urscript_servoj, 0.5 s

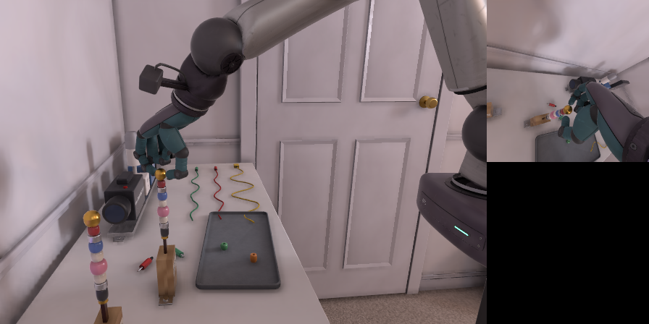R joints -1 32 14 87 -49 44 74, 646 44 216, -1 -1 -100, 85 -53 -1, 14, tips 17 26 107, 17 68 108, 6 43 74, -10 41 64, -22 40 59. Torso joints 626. Base. Camera 507 572 401, 1 -96 -28, -100 -1 0
servoj([-0.0175, 0.5606, 0.2415, 1.5136, -0.8553, 0.7730, 1.2939])
rq_move(217)
set_thumb([0.017, 0.026, 0.107])
set_index([0.017, 0.068, 0.108])
set_middle([0.006, 0.043, 0.074])
set_ring([-0.010, 0.041, 0.064])
set_little([-0.022, 0.040, 0.059])
set_torso([0.626])
set_base([0.000, 0.000, 0.0000])

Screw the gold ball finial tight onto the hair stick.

servoj([0.6598, 0.7636, 0.9660, 1.5066, -0.5925, 0.5754, -0.1019])
rq_move(215)
set_ring([-0.010, 0.040, 0.066])
set_little([-0.021, 0.039, 0.060])
set_base([0.000, 0.000, 0.0001])
